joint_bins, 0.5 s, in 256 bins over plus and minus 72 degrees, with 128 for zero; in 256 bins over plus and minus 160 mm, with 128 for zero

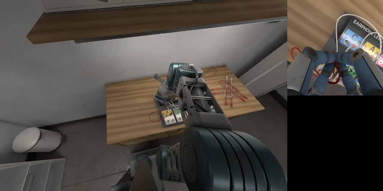R joints -91 19 -2 118 -4 59 89, 138 482 165, -1 11 -99, 97 -22 -3, 5, tips 0 -12 155, 11 0 158, 0 13 159, -11 0 158. Torso joints 520. Base. Head 78 60. Camera -47 228 696, 10 49 -87, 98 -21 0

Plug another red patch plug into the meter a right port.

149 119 121 140 115 108 55 1 128 128 128 128 128 128 128 128 128 128 128 128 128 128 128 128 128 128
